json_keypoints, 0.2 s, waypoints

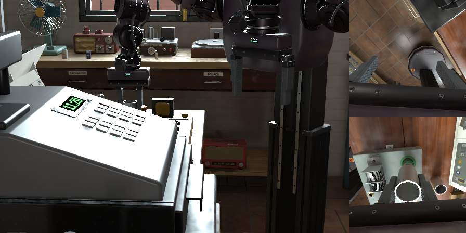R 421 -206 172, -1 1 -100, 65 -76 -1, 39. L 508 300 314, 0 0 -100, -2 -100 0, 110. Base. Camera 1412 968 561, -68 -69 -26, -71 70 0
{"right": {"points": [422.3, -206.5, 292.0, 401.9, -183.6, 172.3, 440.3, -227.9, 171.7]}, "left": {"points": [508.0, 299.4, 434.0, 506.8, 234.6, 313.9, 509.1, 364.6, 314.1]}, "base": [0.0, 0.0, 0.000]}

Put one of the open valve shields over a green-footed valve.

{"right": {"points": [422.4, -206.6, 267.5, 406.0, -188.3, 147.7, 436.8, -223.9, 147.3]}, "left": {"points": [507.9, 299.5, 434.0, 506.6, 234.6, 314.0, 509.0, 364.6, 314.0]}, "base": [0.0, 0.1, 0.001]}
